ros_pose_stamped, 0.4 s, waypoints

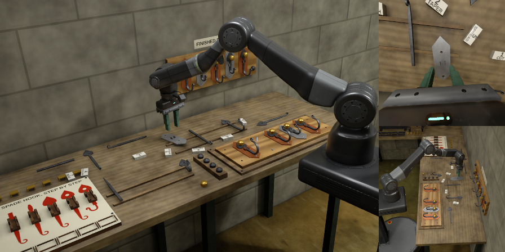R 724 213 870, -2 -1 -100, -3 100 -1, 38. Base. Camera -457 1108 1572, 69 -58 -43, -66 -75 -5
pose: {position: {x: 0.7241, y: 0.2130, z: 0.8703}, orientation: {x: 0.015, y: -1.000, z: 0.004, w: 0.011}}
gripper: {position: 0.0381}
base: {forward: 0.0000, left: 0.0000, turn_left: 0.000}

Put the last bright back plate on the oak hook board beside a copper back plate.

pose: {position: {x: 0.7233, y: 0.2142, z: 0.8234}, orientation: {x: 0.011, y: -1.000, z: -0.001, w: 0.007}}
